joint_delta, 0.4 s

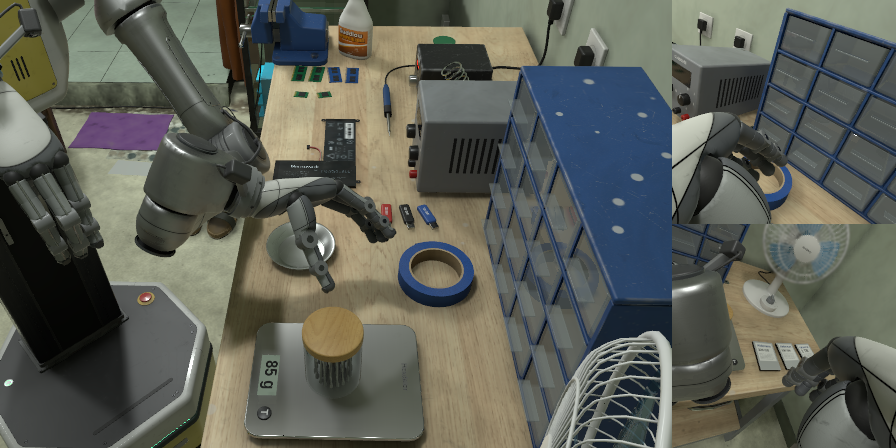R joints 101 52 -71 119 -106 89 -91, 514 -50 253, 0 0 -100, 100 0 0, 104, tips 9 -10 133, 25 112 135, 7 113 135, -11 113 131. L joints 41 13 -32 97 -31 -114 133, 713 213 146, 78 9 -62, 12 -99 0, 96, tips 9 5 134, 25 -107 136, 7 -107 136, -12 -107 132. Torso joints 729. Camera 1076 -169 697, -53 50 -69, 69 72 0

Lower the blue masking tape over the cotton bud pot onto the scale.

L476452621416382485468499t500500500i500500500m500500500r500500500
